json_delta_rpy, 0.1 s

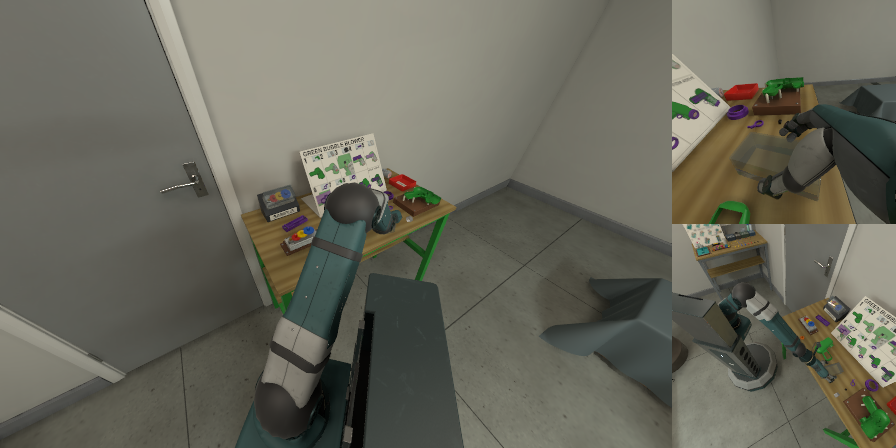R -89 -696 39, 38 -62 -68, -86 -51 0, 71, tips 15 4 124, 24 89 125, 6 90 126. Base. Head -78 40. Camera -43 89 647, 16 -75 -64, -98 -21 0

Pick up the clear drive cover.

{"arm": {"position": {"x": -0.3, "y": 0.0, "z": -1.3}, "grip": 0.67, "thumb": {"thumb_x": 0.1, "thumb_y": 5.5, "thumb_z": 0.0}, "index": {"index_x": -1.0, "index_y": -3.1, "index_z": 0.0}, "middle": {"middle_x": 0.0, "middle_y": -3.2, "middle_z": 0.0}}}
